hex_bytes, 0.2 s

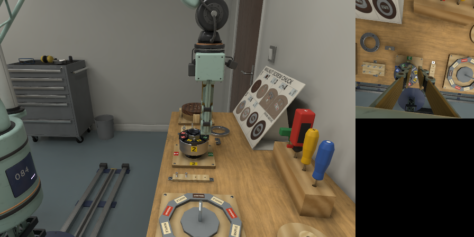R 94 302 678, 0 100 0, -6 0 -100, 23. Camera 432, 0 38 93, 100 0 0

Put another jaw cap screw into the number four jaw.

7209E68787FD8037E1DEE
